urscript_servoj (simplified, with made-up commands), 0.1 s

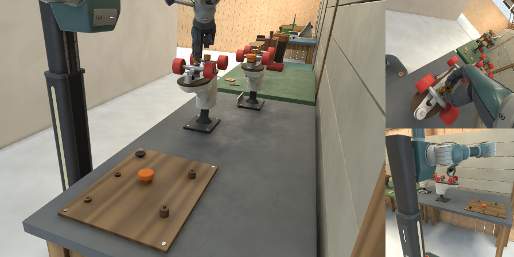R joints 98 37 -100 96 128 -62 -62, 481 -3 1039, 0 1 -100, -33 94 1, 16, tips 16 32 124, 24 63 125, 6 63 125, -10 43 56, -22 42 51. Torso joints 733. Base. Camera 814 -921 1199, -32 86 -40, 93 36 5
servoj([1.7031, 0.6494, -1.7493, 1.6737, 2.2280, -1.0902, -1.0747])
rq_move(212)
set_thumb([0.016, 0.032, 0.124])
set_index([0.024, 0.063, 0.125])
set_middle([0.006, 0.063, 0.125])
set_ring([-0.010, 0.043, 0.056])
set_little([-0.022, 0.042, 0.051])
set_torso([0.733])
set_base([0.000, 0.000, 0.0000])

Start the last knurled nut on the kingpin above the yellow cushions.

servoj([1.7121, 0.6600, -1.7591, 1.7007, 2.2072, -1.0539, -1.0200])
rq_move(253)
set_thumb([0.019, 0.064, 0.109])
set_index([0.021, 0.045, 0.118])
set_middle([0.005, 0.046, 0.117])
set_base([0.000, 0.000, 0.0001])
